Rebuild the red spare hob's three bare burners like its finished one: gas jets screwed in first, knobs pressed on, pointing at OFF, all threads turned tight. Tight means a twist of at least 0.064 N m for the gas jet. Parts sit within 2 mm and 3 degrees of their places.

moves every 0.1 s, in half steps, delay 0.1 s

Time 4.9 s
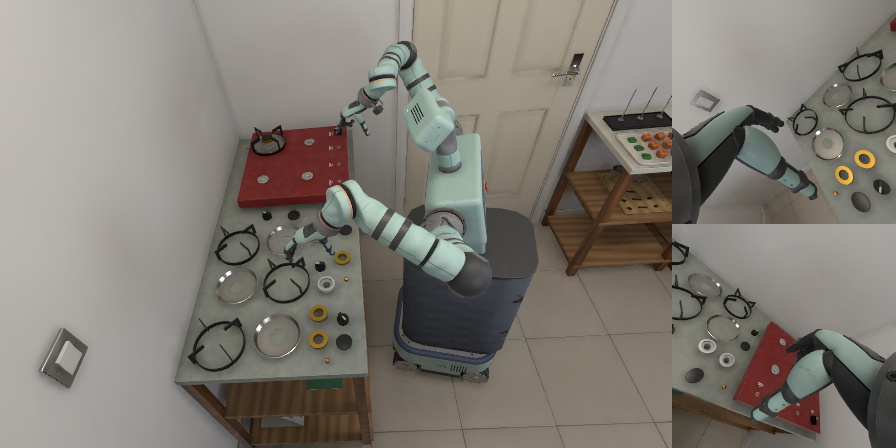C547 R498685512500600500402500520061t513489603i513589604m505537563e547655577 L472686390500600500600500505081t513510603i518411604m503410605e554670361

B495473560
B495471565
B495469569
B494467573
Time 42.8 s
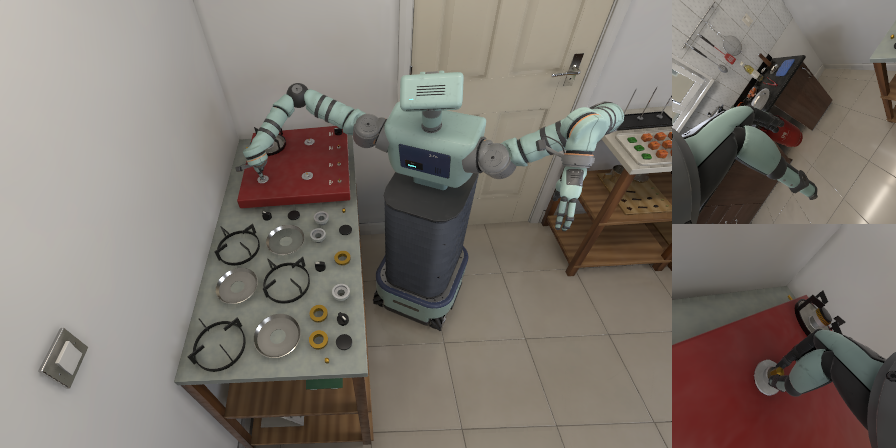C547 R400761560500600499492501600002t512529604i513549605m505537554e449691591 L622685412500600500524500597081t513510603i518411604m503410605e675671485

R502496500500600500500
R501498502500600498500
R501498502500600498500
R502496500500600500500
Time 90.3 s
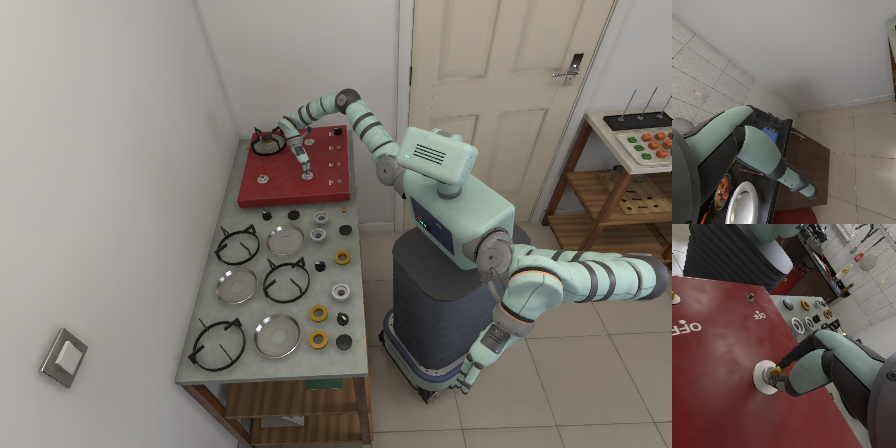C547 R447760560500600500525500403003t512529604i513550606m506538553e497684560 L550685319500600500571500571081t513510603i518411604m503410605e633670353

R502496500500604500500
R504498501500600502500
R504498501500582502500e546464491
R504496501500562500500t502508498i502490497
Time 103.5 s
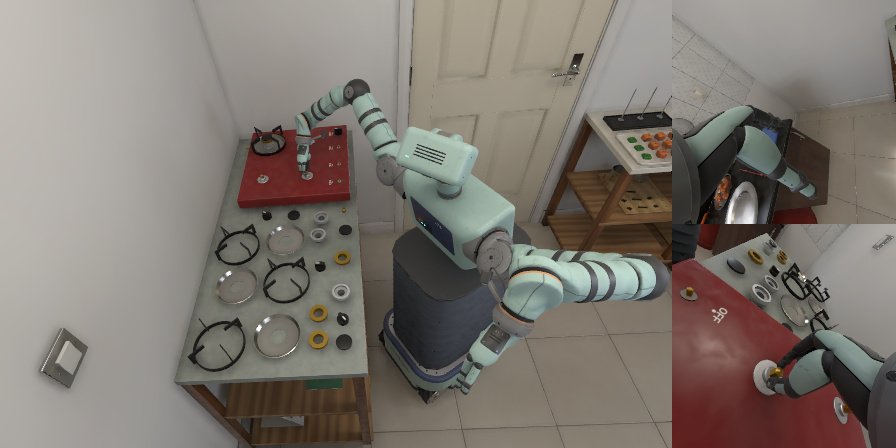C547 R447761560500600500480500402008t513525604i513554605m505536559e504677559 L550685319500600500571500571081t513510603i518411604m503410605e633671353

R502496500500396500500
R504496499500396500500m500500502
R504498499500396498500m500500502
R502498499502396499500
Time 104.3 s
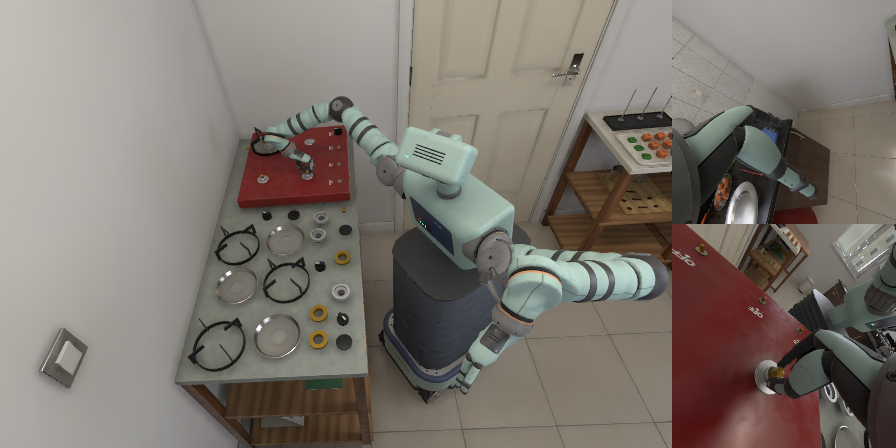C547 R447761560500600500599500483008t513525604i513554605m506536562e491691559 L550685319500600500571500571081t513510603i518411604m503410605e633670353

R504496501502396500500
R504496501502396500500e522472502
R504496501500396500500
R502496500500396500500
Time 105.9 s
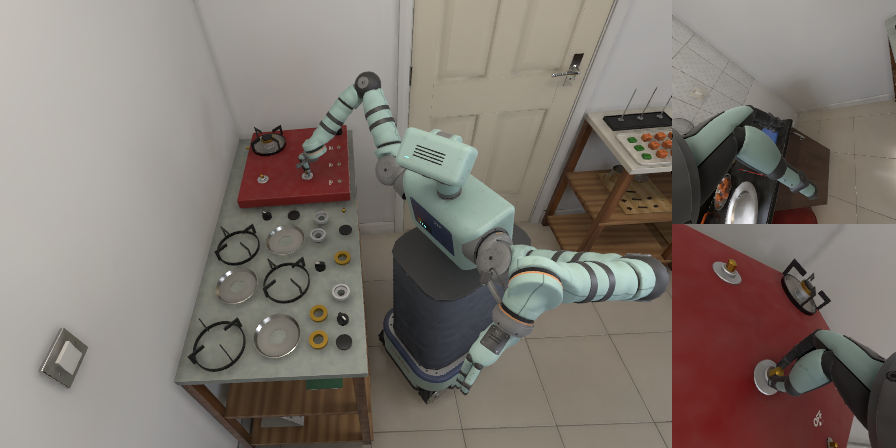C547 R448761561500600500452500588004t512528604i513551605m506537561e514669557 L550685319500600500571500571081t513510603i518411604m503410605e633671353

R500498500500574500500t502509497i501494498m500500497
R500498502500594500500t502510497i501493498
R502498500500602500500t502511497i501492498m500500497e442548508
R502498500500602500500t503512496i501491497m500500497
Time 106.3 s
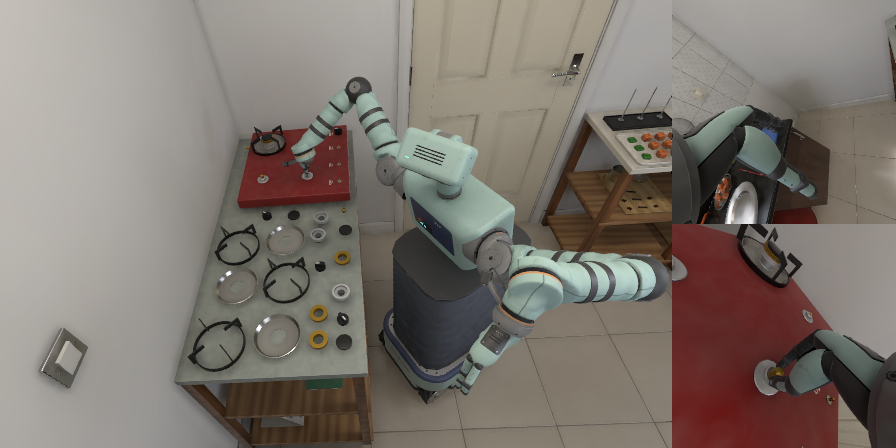C547 R448761560500600500503500600002t511528604i513550604m506537558e505674557 L550686319500600500571500571081t513510603i518411604m503410605e633671353

R502498500500604500500
R502498500500604498500t504512496i502490497m500500498
R502498500500602498500m500500498
R502498500500602500500
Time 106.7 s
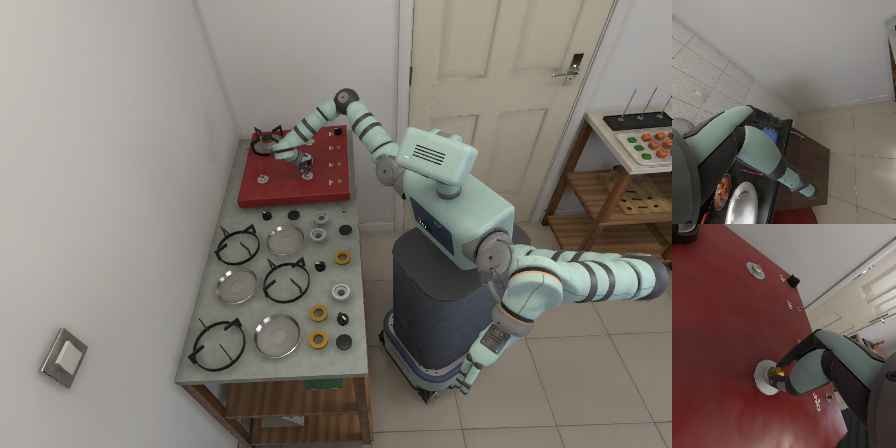C547 R448761560500600500574500567002t511529604i513550605m506537555e495684558 L550685319500600500571500571081t513510603i518411604m503410605e633671353

R501498502500602500500
R501498502500600500500
R502498500500600500500
R503498503500602500500
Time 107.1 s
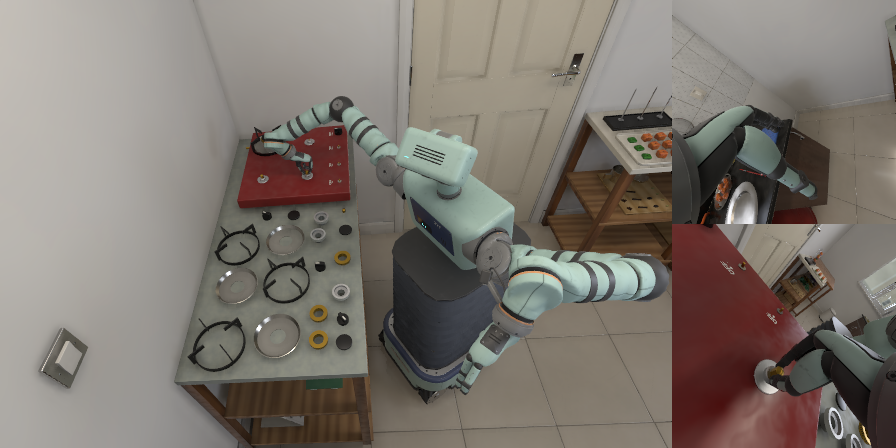C547 R447761560500600500600500495002t512529604i514550605m506537553e491691559 L550685319500600500571500571081t513510603i518411604m503410605e633671353

R503498503502602500500
R502498500502600500500
R504498501500602502500
R503498503500602502500e538466506
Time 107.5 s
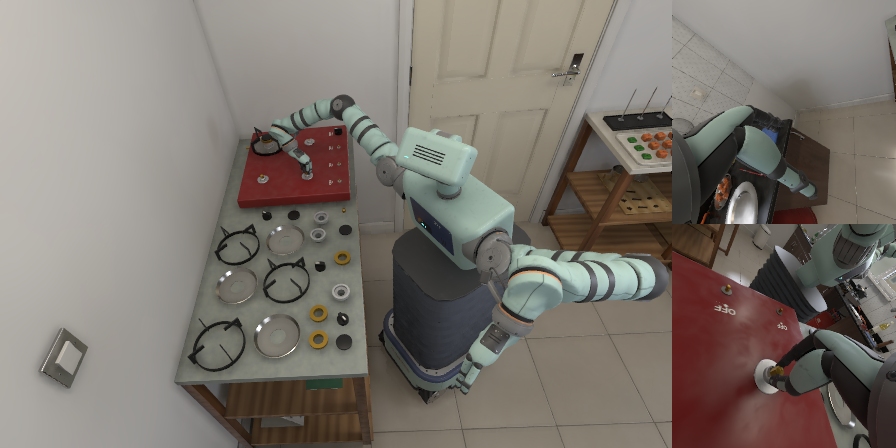C547 R447761560501600501567500426002t512529604i514550605m506537553e493688559 L550685319500600500571500571081t513510603i518411604m503410605e633671353

R502498500500602500500
R504498501500602502500
R504496501500602502500
R502498500500600500500t504512496m500501499
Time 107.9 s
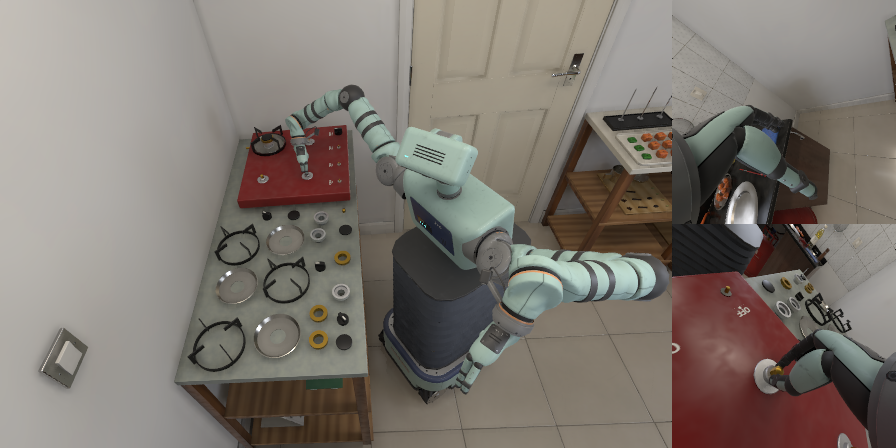C547 R447761561500600500495500400002t512529604i514550605m506537553e502680560 L550685319500600500571500571081t513510603i518411604m503410605e633671353

R504498501500584500500
R504496499500560500500t503509497i501492497
R502496499500536500500t500503499i500497499m500499500
R502498500500514502500t500499500i500501500m500499501
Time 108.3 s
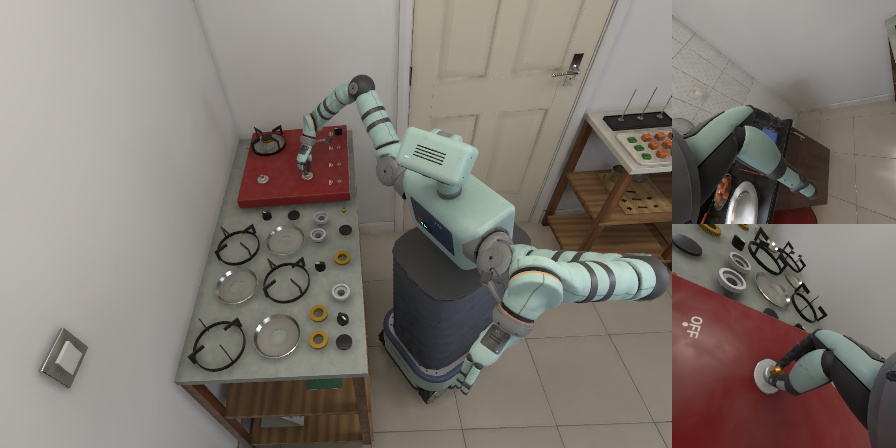C547 R447761561501600500436500423002t513529604i514550605m506538552e510671557 L550685319500600500571500571081t513510603i518411604m503410605e633671353

R502498500500504502500t500499500
Rt500498500i500502500
Rt500498500
hold
R502496499500496500500t500498500m500500502
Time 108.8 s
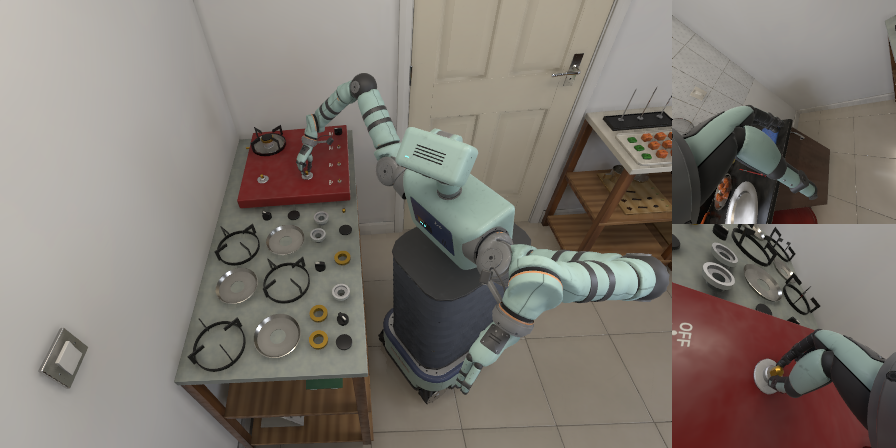C547 R447761561500600499431500428006t512527604i514553605m506537553e511670557 L550685319500600500571500571081t513510603i518411604m503410605e633671353

R502496499500476500500i499501500m500500505
R502498500500452500500m500499506
R502498500500426500500m499500505
R502498500502408500500m499500504
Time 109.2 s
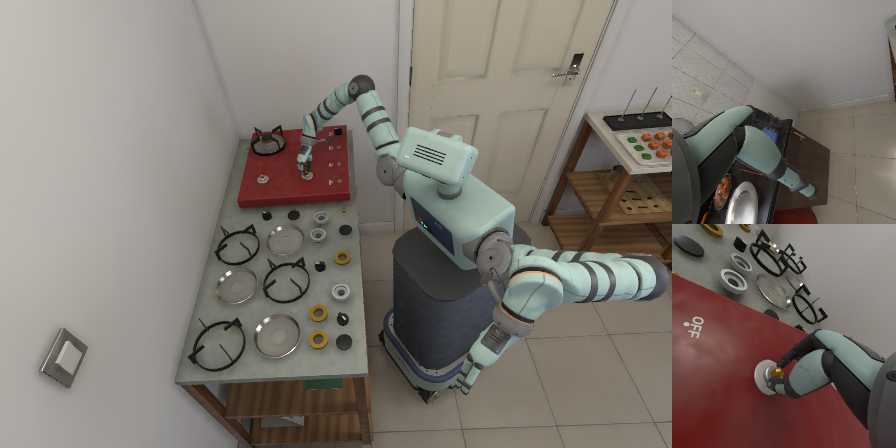C547 R447761560500600500446500416008t512525604i513554605m506536558e509672558 L550685319500600500571500571081t513510603i518411604m503410605e633671353

R500498500500402500500m500500502
R502496500500400500500m500500502
R502496499500400500500
R502498499500400498500
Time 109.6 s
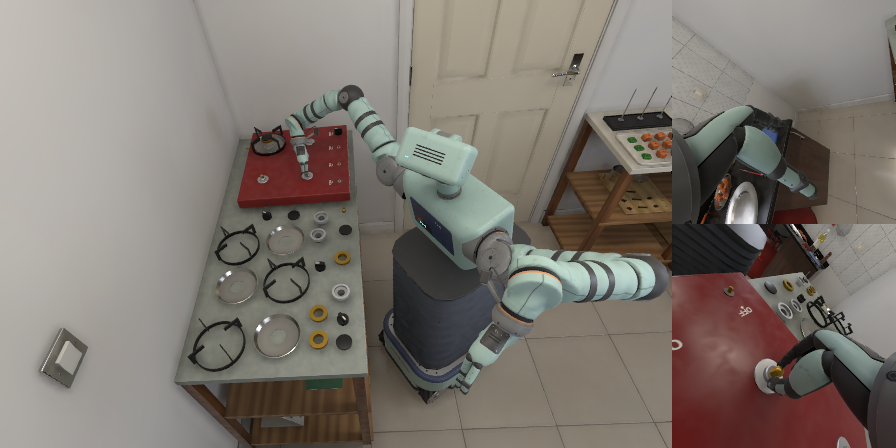C547 R447761561500600500517500401008t512525604i513554605m505536561e499682559 L550685319500600500571500571081t513510603i518411604m503410605e633671353

R504498499502400499500
R502496499502400500500
R502496500500398500500
R504496501500398500500
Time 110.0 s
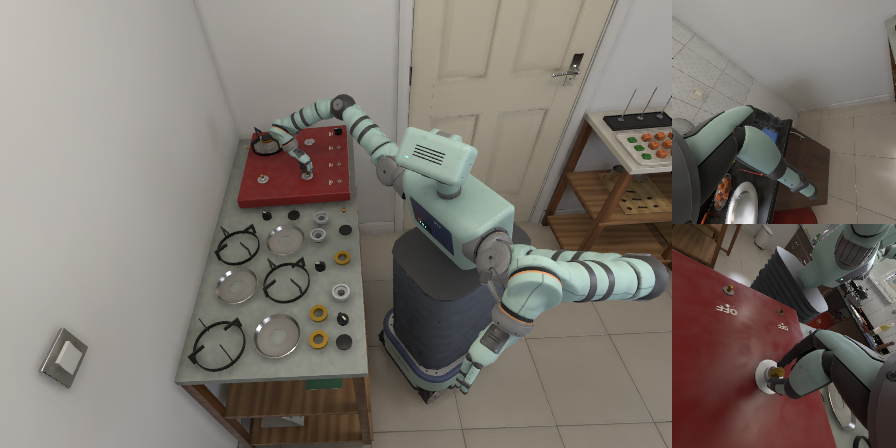C547 R447761560500600500581500441008t512525604i513554605m505536562e492689559 L550685319500600500571500571081t513510603i518411604m503410605e633671353

R504498499500398500500
R502496500502400500500
R502496500502400500500
R504496501500400500500e518478503
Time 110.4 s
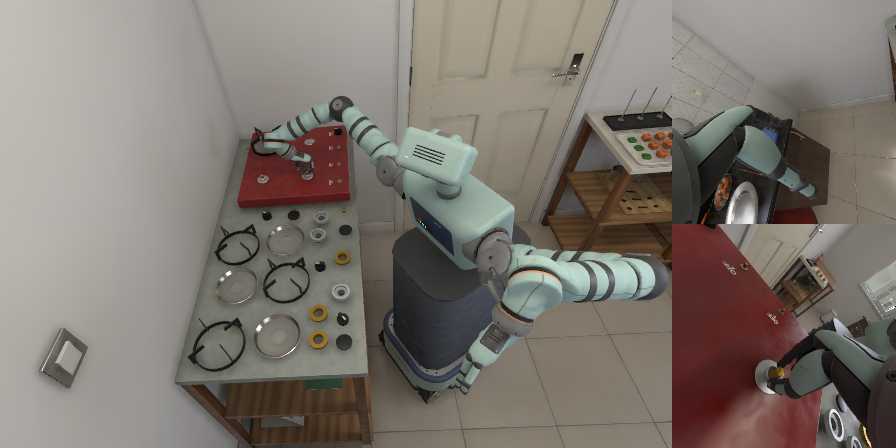C547 R447761561500600500599500515008t512525604i513554605m505536562e491689558 L550685319500600500571500571081t513510603i518411604m503410605e633671353

R504496501500400500500
R502496500500404500500t501502500i500497500
R504498499500420500500t500504500i500495500
R504498499500442502500i500495500
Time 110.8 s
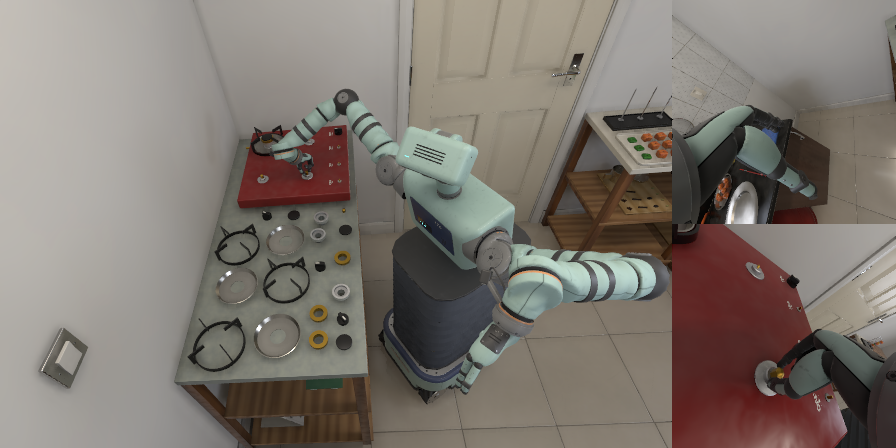C547 R447761561500600500560500580007t512525604i513554605m505536562e496683558 L550685319500600500571500571081t513510603i518411604m503410605e633670353

R502496500500470502500t500499500i500495500
Rt500502499i500496499
R501498502500504500500t501507498i502492497m500500498
R500498500500512500500t501512496i502488495m500500497
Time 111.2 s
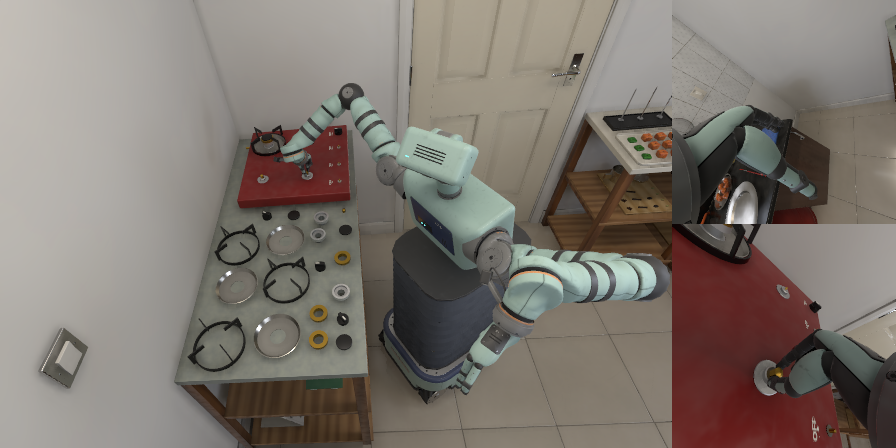C547 R448761560500600500536500593005t513526604i513551606m505536562e500678558 L550685319500600500571500571081t513510603i518411604m503410605e633670353

R500496500500530500500
R502496500500550500500t501512497m500500497
R502498500500574500500
R502498500500594500500t502511497m500500497
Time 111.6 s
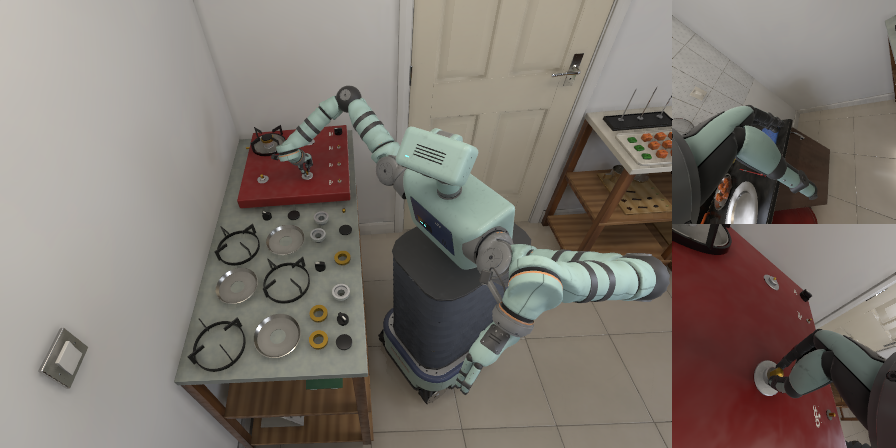C547 R448761561500600500556500583002t512528604i513549605m505537559e497681558 L550685319500600500571500571081t513510603i518411604m503410605e633670353

R502498500500602500500
R502498500500602500500
R502498500500600500500m500500498
R502498500500600500500
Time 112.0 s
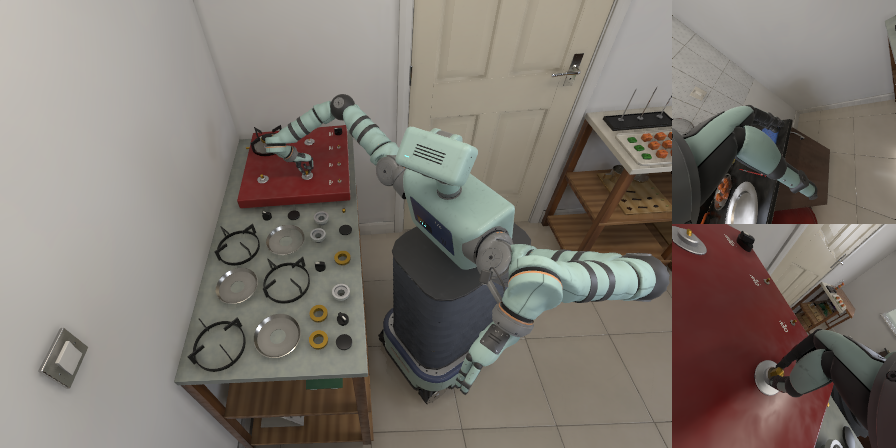C547 R448761561500600500598500522002t511528604i513549605m505537556e491689559 L550685319500600500571500571081t513510603i518411604m503410605e633670353

R502496500500602500500
R502496500500602500500t504511497m500500498
R502498500500600500500
R502498500500600502500
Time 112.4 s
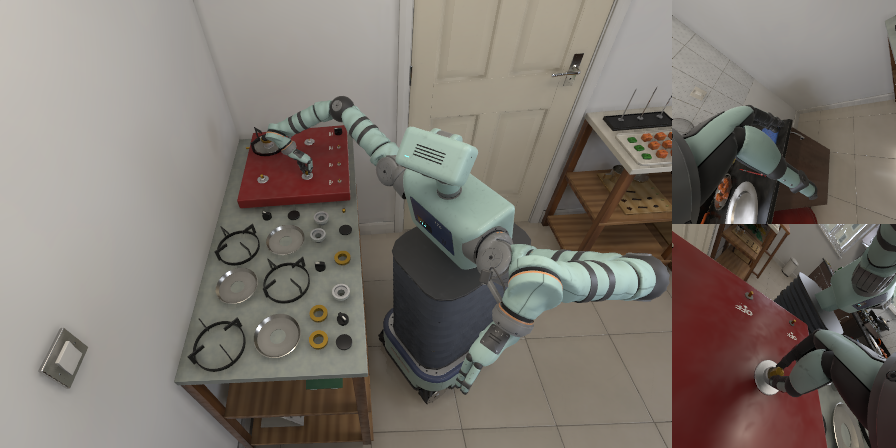C547 R448761560501600500585499447002t512529604i513550605m505537554e491690559 L550685319500600500571500571081t513510603i518411604m503410605e633670353

R501496502501602502500m500501499e533470507
R501496502500602500500
R502498500500602502500
R504498501500598502500
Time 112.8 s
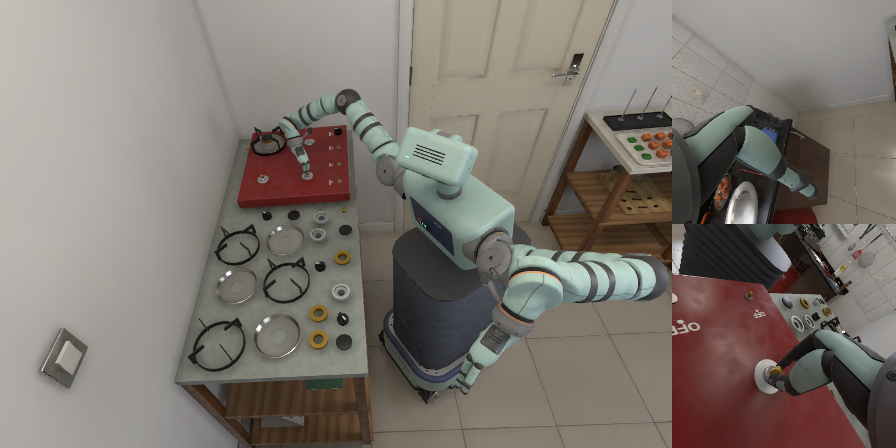C547 R447761560501600500523500403002t513529604i513550605m505538553e498683560 L550685319500600500571500571081t513510603i518411604m503410605e633671353

R504496501500582500500
R502496500500560500500t501507497i502491497
R502498500500536500500t500503499i500497499
R502498500500516500500t500499500i500501500
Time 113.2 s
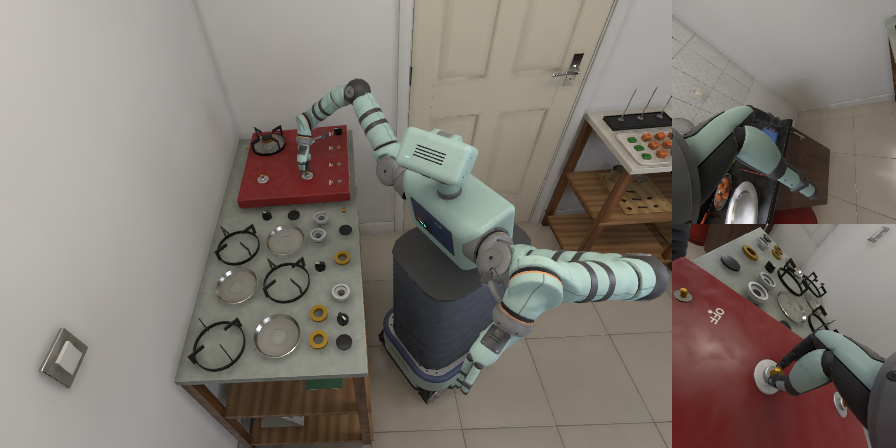C547 R447761560500600500461500408003t513529604i513550605m505538553e506675559 L550685319500600500571500571081t513510603i518411604m503410605e633671353

Ri499501500
Rt501498500i500502500
Ri500502500
hold
R504496501t500497500i500502500m500500502
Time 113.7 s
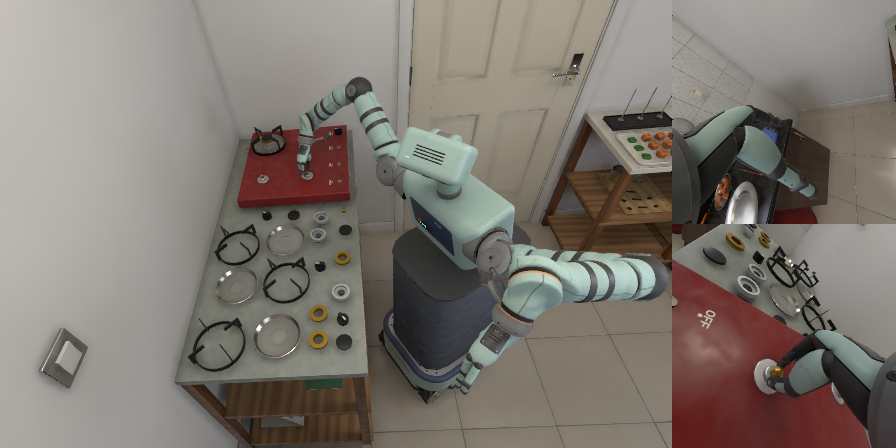C547 R447761561501600500455500411007t514526604i513553605m505538553e507674558 L550685319500600500571500571081t513510603i518411604m503410605e633671353

R504490501t500492500i500507500m500499504
R502482499t499493500m500498505
R502478499m500499505
R502480500m500500505
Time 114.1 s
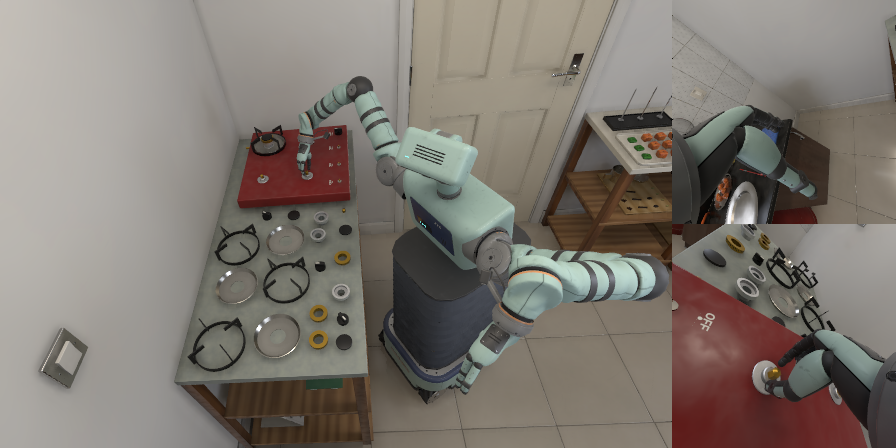C547 R447759561501600500455500411015t513520604i513559605m505536557e508673558 L550685319500600500571500571081t513510603i518411604m503410605e633671353

R502486500m500501504
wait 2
Rm500500501
Ri500501500
Rt500496501i500505501m500500504
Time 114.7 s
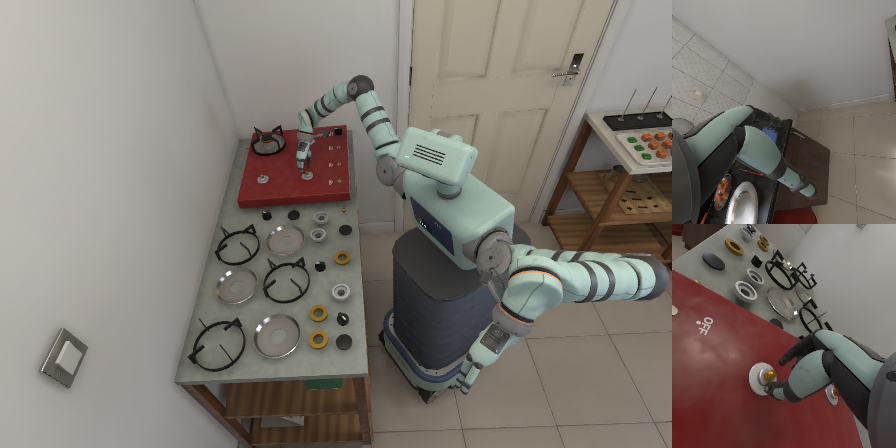C547 R447757561501600500455500411017t513519604i513560605m505537562e509672557 L550685319500600500571500571081t513510603i518411604m503410605e633671353

Rt500488501i501514501m499501517
Rt500479500i504521500m499519535
Rt500476499i506520499m500546537
Rt500482498i506515498m501546524
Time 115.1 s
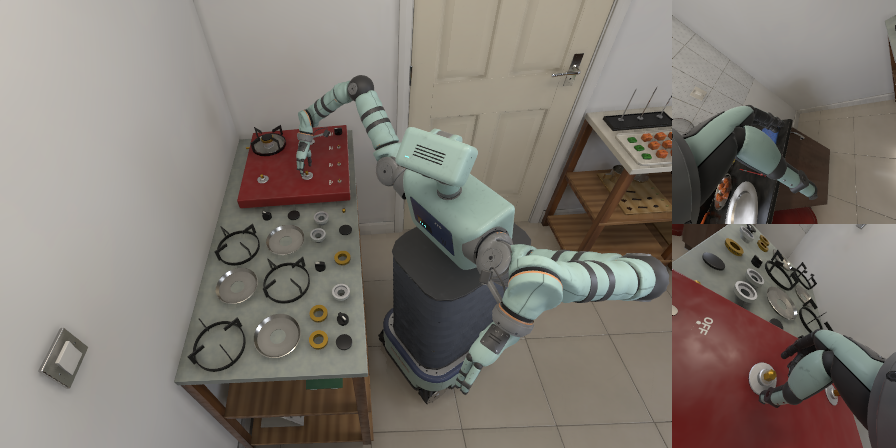C547 R447757561501600500455500411046t513503605i515578606m504545591e509672557 L550685319500600500571500571081t513510603i518411604m503410605e633671353

Rm501535507
hold
hold
R502496500500478502500t500502501i500497501m500498500
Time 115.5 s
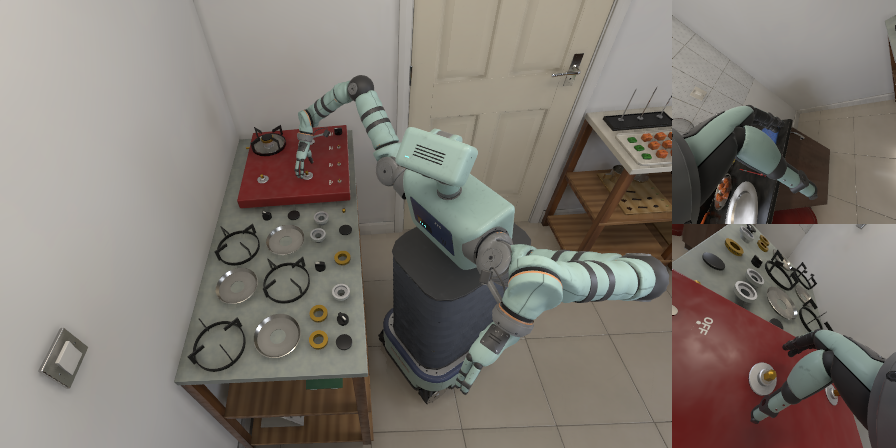C547 R447757561501600500455500411081t513490603i520588605m505588606e509672557 L550685319500600500571500571081t513510603i518411604m503410605e633671353

R503496503500450502500t500508502i500491501m500491500
R501498502500426500500t500511501i500488500m500489499
R500498502500410500500t500511500m500489499
R500498502500404500500t500510500i500496498m500488500
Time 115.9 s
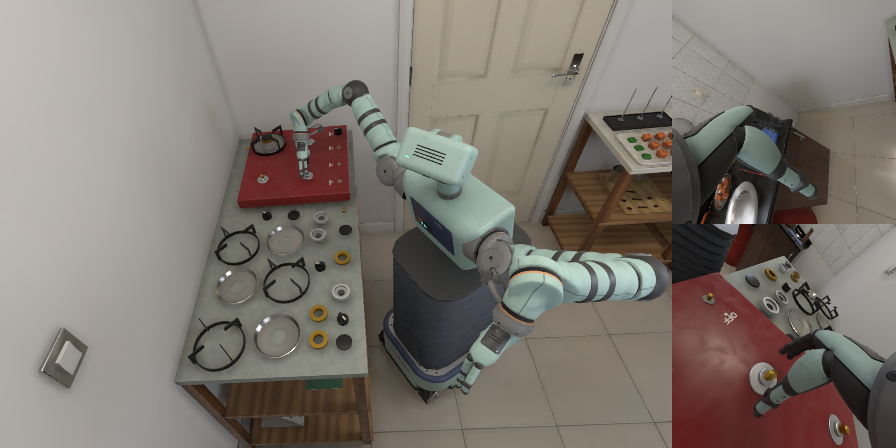C547 R447757561500600500497500400068t512497605i520576607m505579605e504677559 L550685319500600500571500571081t513510603i518411604m503410605e633671353

R500498500502402500500i500494499m500488500
R502498499502402500500t500504498i500489500m500488500
R502496499500402498500t500508499i500488500m500488500
R500496498500402498500t500511500i500488500m500490500
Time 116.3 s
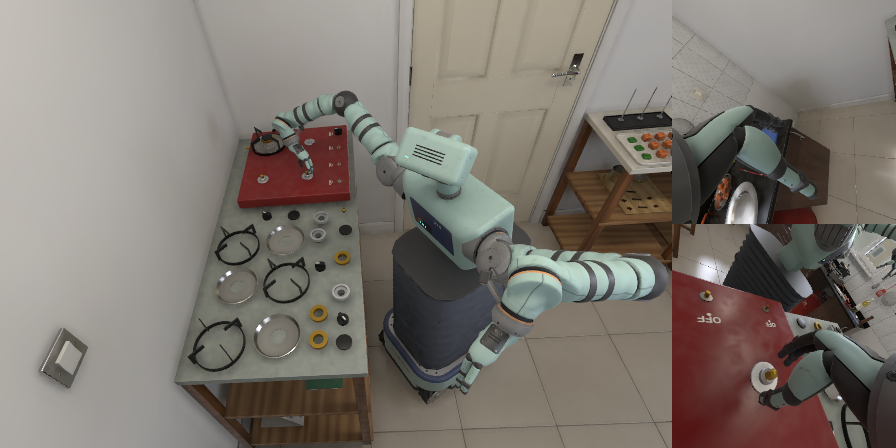C547 R447757561500600500566500425046t513507604i520567605m505564605e495686559 L550685319500600500571500571081t513510603i518411604m503410605e633671353

R500498498500400500500t500512500i500495500m500495500
R502498499502400500500t500511500i500495500m500497500
R502496499502402500500t500501500i500498500m500498500
R502496499500402500500t501506499i499493499m500495499
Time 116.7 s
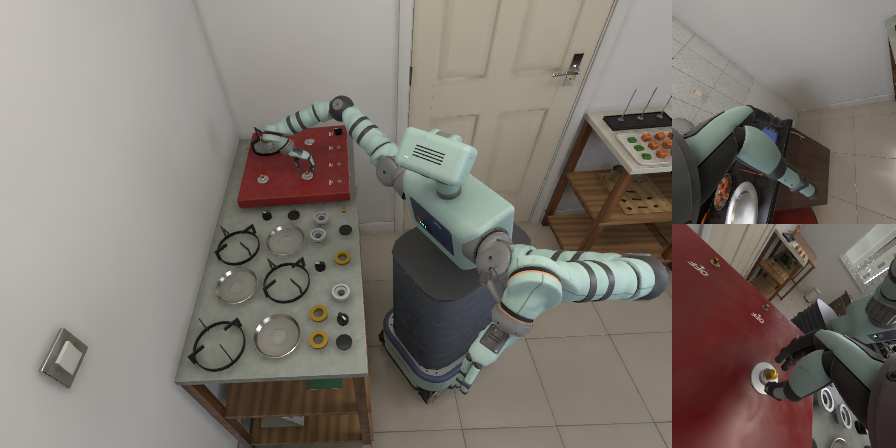C547 R447757561500600500600500492025t513520604i520558605m505557605e491689558 L550685319500600500571500571081t513510603i518411604m503410605e633671353

R502496499500402500500t500503500i500498500m501500500
R504496499500402500500t501507498i500497499m500498499e520474501
R504498499500402502500t500500501i500501500m500502500
R504498499500402502500t500499501
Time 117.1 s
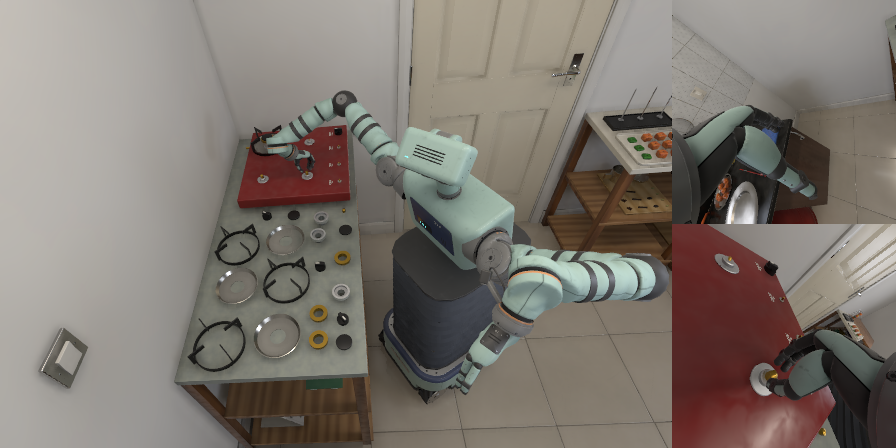C547 R447757560500600500578500563017t513524604i520554605m505554604e494685558 L550685319500600500571500571081t513510603i518411604m503410605e633671353

R504496499500406500500i500502501m500502501
R502496499500422500500
R502498499500442500500e529480501
R504504501500470500500
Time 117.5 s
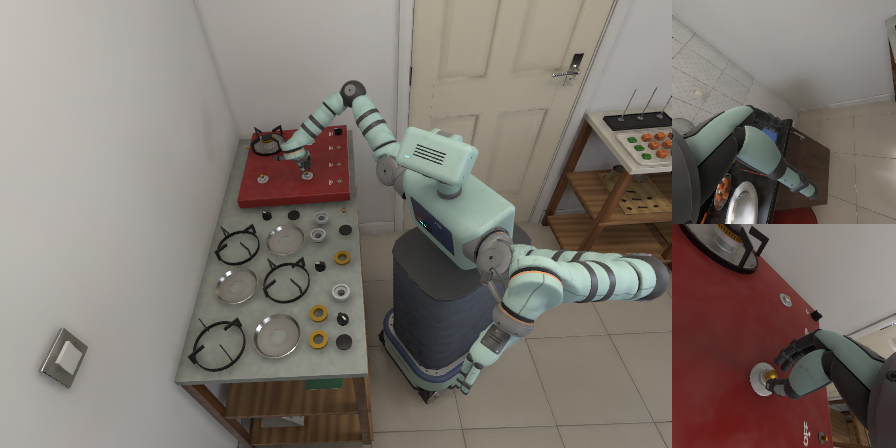C547 R447757560500600500523500597021t513522605i520556606m505557605e502676557 L550685319500600500571500571081t513510603i518411604m503410605e633670353

R501512502
R500512502
R502510500
R504506501
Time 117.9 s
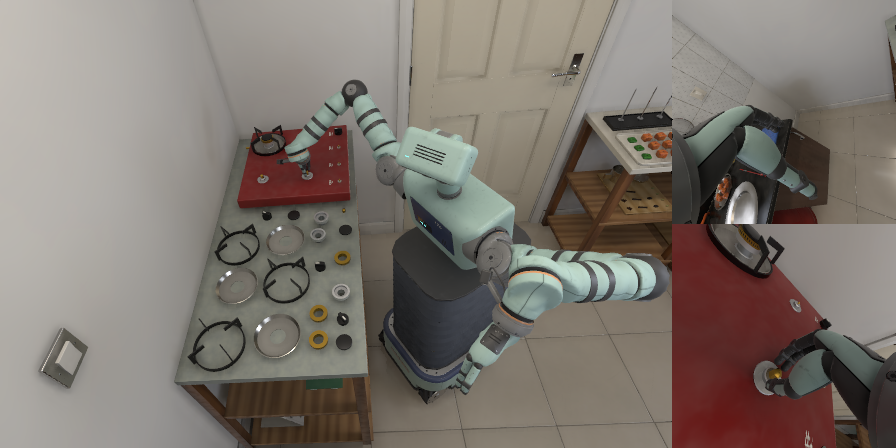C547 R447760560500600500514500599022t513522605i520556606m505557605e503676558 L550685319500600500571500571081t513510603i518411604m503410605e633670353

R502502500
R502500500
hold
hold
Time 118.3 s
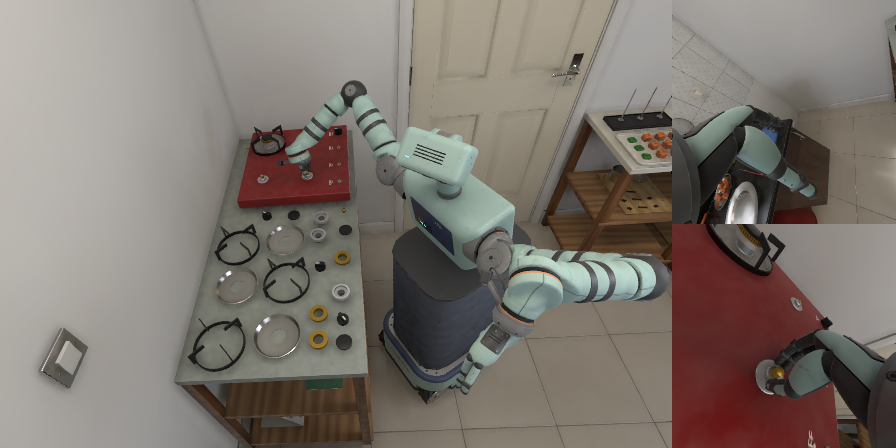C547 R447761560500600500515500599022t513522605i520556606m505557605e502676558 L550685319500600500571500571081t513510603i518411604m503410605e633670353

Rt500505500i500496500m500497500
Rt500507500i500494500m500495500
Ri500494500m500495500
Rt500506500i500494500m500495500
Rt500506500i500494500m500495500
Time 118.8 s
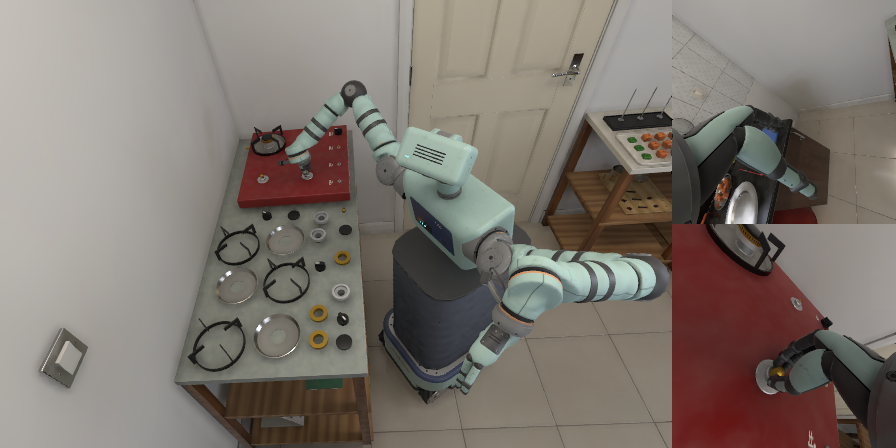C547 R447761560500600500515500599011t513528605i520551606m505552605e502676558 L550685319500600500571500571081t513510603i518411604m503410605e633670353

Rt500502499i500498499m500499499
Rt500509497i499495498m500496498
Rt501517493i498492496m500493496
Rt502522491i498489496m499490496
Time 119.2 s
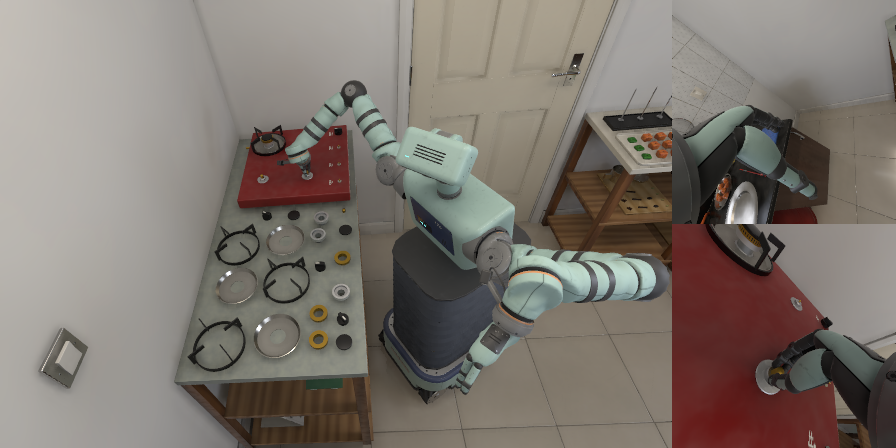C547 R447761560500600500515500599007t513530605i520549606m505550605e502676558 L550685319500600500571500571081t513510603i518411604m503410605e633670353

hold
Rt501519492
Rt501519492i498492497m500490495
R504496501
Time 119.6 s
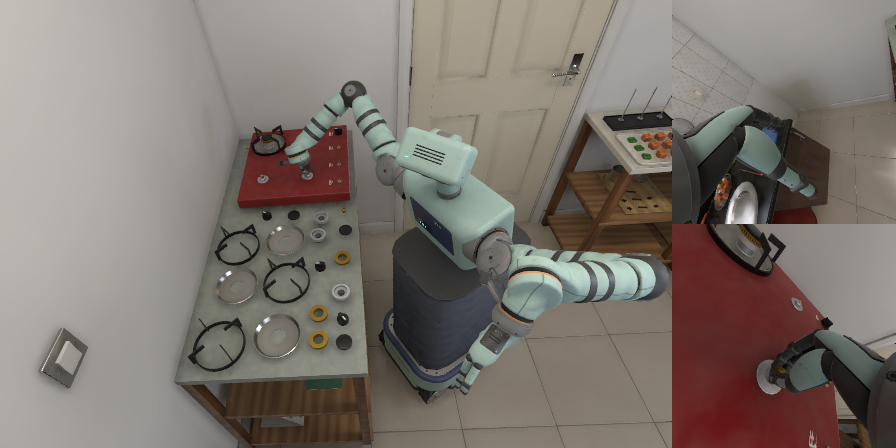C547 R447761560500600500515500599004t514532604i520547605m505550605e502676558 L550685319500600500571500571081t513510603i518411604m503410605e633670353

hold
R504496501500514500500
R502496500500532500500
R501496502500560500500
R501496502500584502500
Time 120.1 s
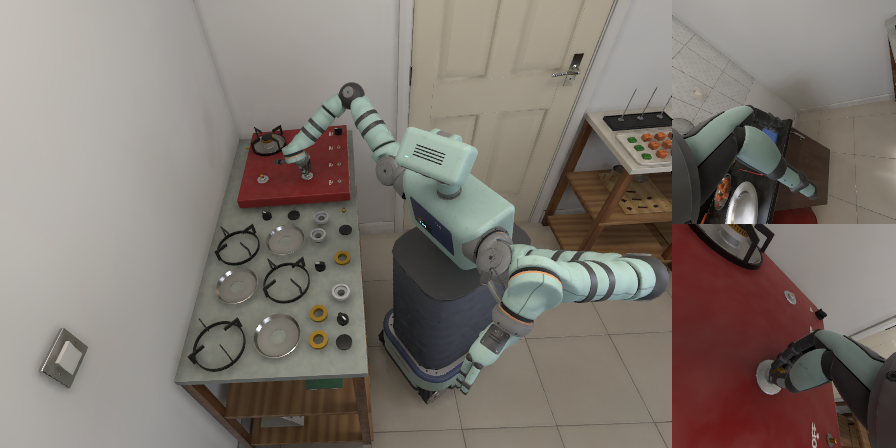C547 R447761560500600500532500595004t514531604i520547605m505550605e500678558 L550685319500600500571500571081t513510603i518411604m503410605e633670353

R501496502500596500500
R502496500500598500500
R504496501500596500500
R504496501500596500500
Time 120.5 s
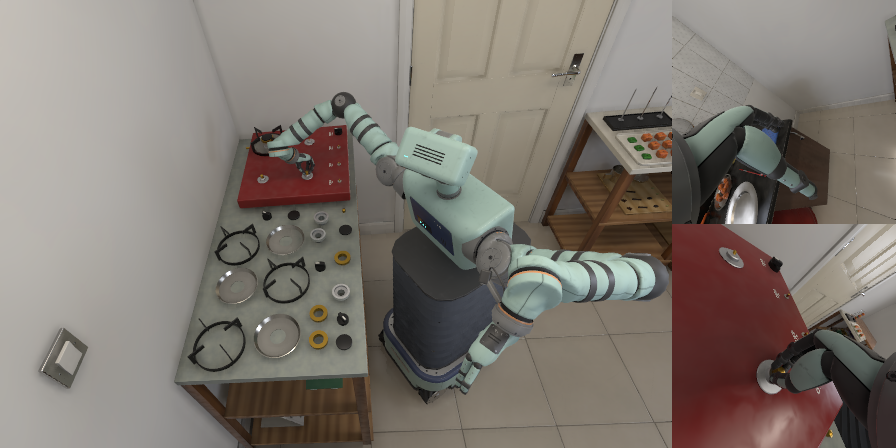C547 R447761560500600500587500549004t513532604i520546605m506551605e493686558 L550685319500600500571500571081t513510603i518411604m503410605e633671353

R504496501500598500500
R504496499500594500500
R504496499502574500500
R502496499502556500500t509516494i498495498
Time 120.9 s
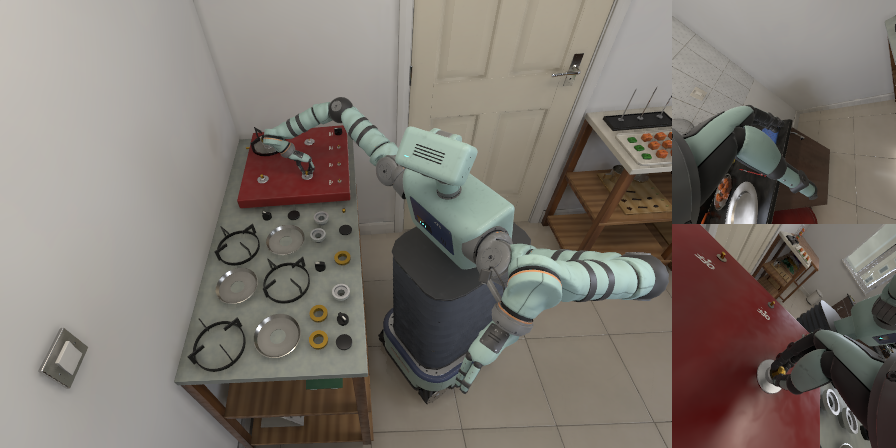C547 R447761561501600500598499479004t508532604i520545605m506552605e490691559 L550685319500600499571500571081t513510603i518411604m503410605e633670353

R502496499500550502500t510518493
R503496497500548502500t510518492m499487494
R503496497502548500500
R503496497502546500500t511519492
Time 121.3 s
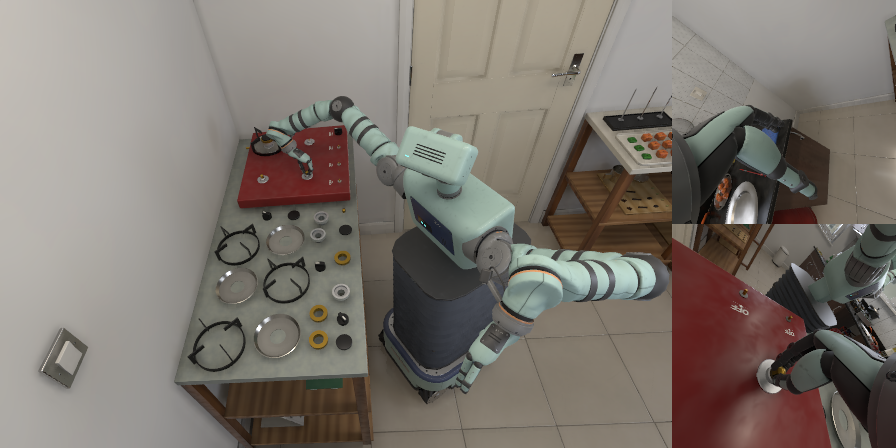C547 R447761561501600500582499443004t508532604i520545605m506552605e491691559 L550685319500600499571500571081t513510603i518411604m503410605e633671353

R501496496500546502500
R501496496500548502500t505517493
R499496496501548502500t501515494m497485493
R499498496502548500500t497512494i499496498e519486505
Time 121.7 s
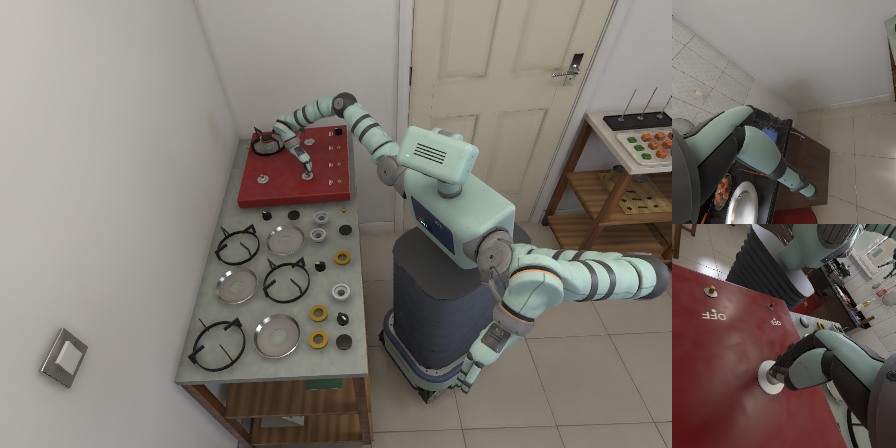C547 R448761562501600500555500417000t519538602i519542603m507553606e493687559 L550685319500600499571500571081t513510603i518411604m503410605e633670353

R499498496500548502500t496513494m499486494
R497498497500548502500m501488495
R497498497500548502500
R497498495500548502500m499486494
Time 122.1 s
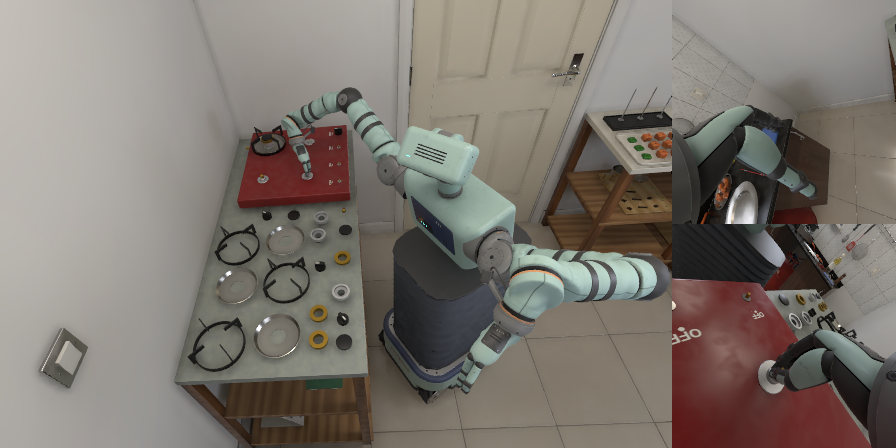C547 R448761562501600500521500402000t517536603i519541603m506553606e498684560 L551685319500600500571501571081t513510603i518411604m503410605e633671353

R495498497502548500500
R495500497502544500500
R494500499501528502500
R494500500m499488495
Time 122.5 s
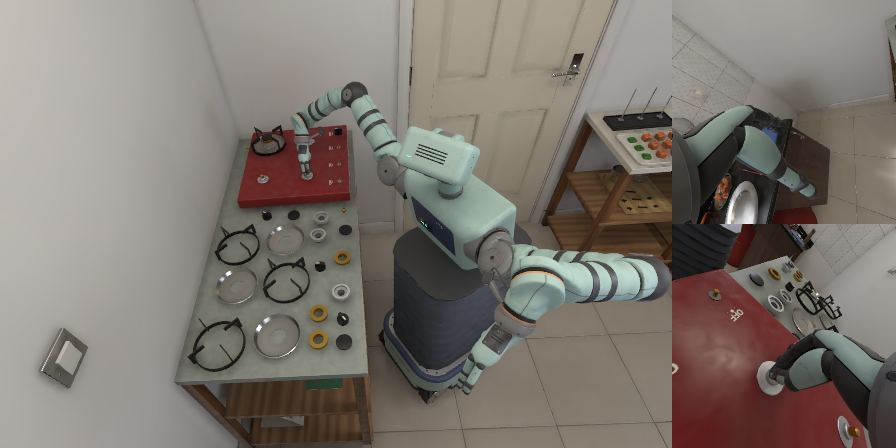C547 R449760561501600500486500401000t517535603i518540602m506552606e502678559 L551686319500600500571500571081t513510603i518411604m503410605e633671353

R494500500500504500500t498510496i500503501m499491496
Rt497497499i501510502m499498498
R494500500501500502500t497489501i502515503m499503499
R494500500501500502500t496487501i502517504m500503499
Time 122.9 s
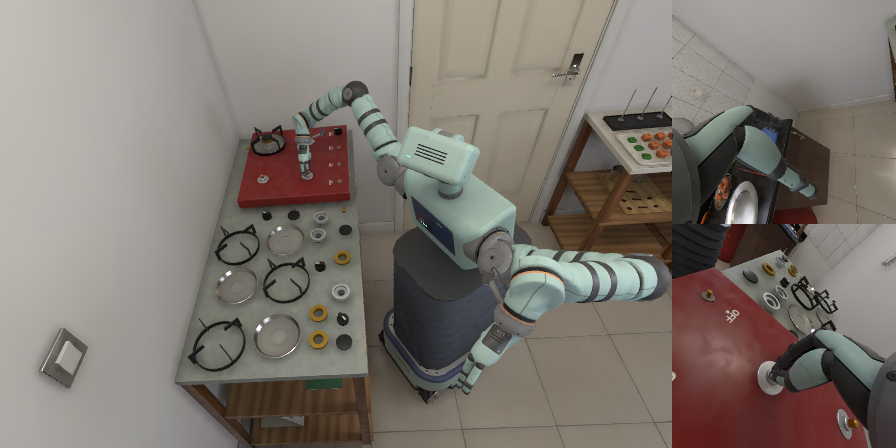C547 R449761561501600499482500402002t516533603i518541602m505554606e503677559 L551685319500600500571500571081t513510603i518411604m503410605e633671353

R494494499t497489501i502518504m500502499
R494488499t499495500i501518503
R500482500t500499500i500505500
R504476501i500498500
